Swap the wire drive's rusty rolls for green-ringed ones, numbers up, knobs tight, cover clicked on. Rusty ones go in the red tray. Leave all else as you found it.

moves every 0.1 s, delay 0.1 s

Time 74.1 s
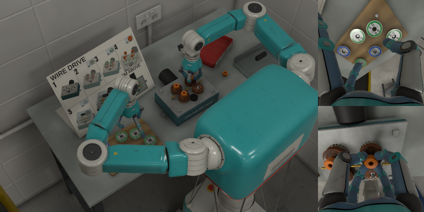C554 R535838533500600500600500498020t500483623i518500623m500516623r484500622e598784570 L473832473500600500581500558060t500537624i593500611m500464623r408500612e450781405

R500498499500441500500t500518490i474500484m500475484r523500486
R500498499500441500500t500519489i472500482m500473482r525500484
R500497499500440500500
R500497499500441500500
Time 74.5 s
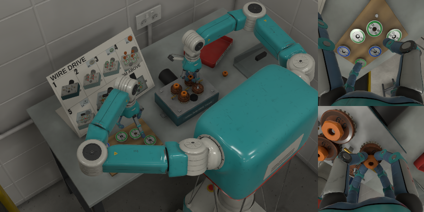C554 R536838534501600500566499575020t500483623i517500623m500516623r484500622e598785570 L473832474500600500581500558060t500537624i593500611m500464623r408500612e450781405

R500498498500441500500
R500497498500440500500
R500497498500441500500
R500497498500441500500
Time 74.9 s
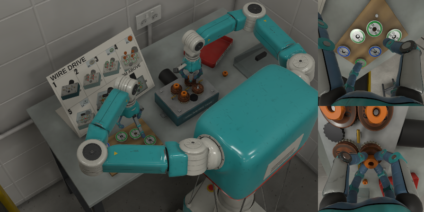C554 R535838534501600501485499599020t500483622i517500623m500516623r484500622e598785570 L473832474500600500581500558060t500537624i593500611m500464623r408500612e450781405

R500497498500441500500
R500497498499441500500e500497500
R500497498499441500500
R501497498500440501500
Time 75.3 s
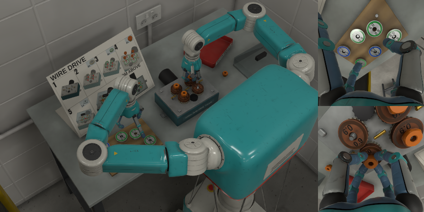C554 R535838534500600500415500553020t500483623i517500623m500516622r483500622e598785570 L473832474500600500581500558060t500537624i593500611m500464623r408500612e450781405

R501497498500440501500
R501497498500441500500
R501497498501445500500
R501498498500465500500
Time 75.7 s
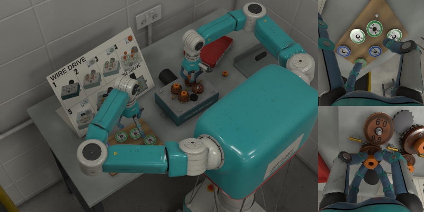C554 R535837534500600500402500480020t500483623i517500623m500516622r484500622e598785570 L473832474500600500581500558060t500537624i593500611m500464623r408500612e450781405

R501498498500486500500
hold
hold
R501497499500501500500t500515492i479500488m501479488r520500489
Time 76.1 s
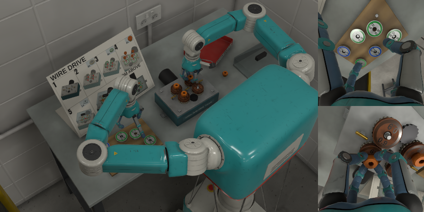C554 R535838534500600500409500459020t500483623i517500623m500516622r483500622e598786570 L473832474500600500581500558060t500537624i593500611m500464623r408500612e450781405

R501497499500504500500t500505498i492500497m500492497r507500497
R501498499500513500500t500499500i501500500m500501500r499500500
R501498499500524500500t500498500i502500500m500502500r498500500
R501498499500539500500t500497500i503500500m500503500r497500500
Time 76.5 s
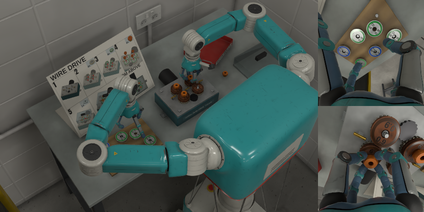C554 R535837534500600500403500476024t500480623i519500623m500518623r481500623e598785570 L473832473500600500581500558060t500537624i593500611m500464623r408500612e450781405

R501498499500552500500t500496500i504500500m500504500r497500500
R501499499500557500500t500495500i505500500m500506500r495500500
R501499500500559500500t500497500
R501499500500560500500m500503500
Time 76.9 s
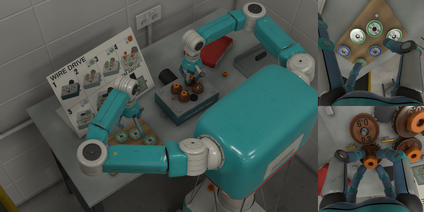C554 R535837533500600500416500554035t500475623i523500623m500523623r477500623e598785570 L473832473500600500581500558060t500537624i593500611m500464623r408500612e450781405

R501499500500559500500
R500499499500559500500
R500498499500560500500
R501498499500559500500
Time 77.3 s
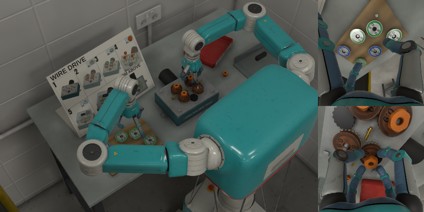C554 R535837533500600500487500599036t500475623i524500623m500524623r475500623e598785570 L473832473500600500581500558060t500537624i593500611m500464623r408500612e450781405

R501499500500559500500
R501499500500559500500
R500499499500559500500
R500498499500559500500
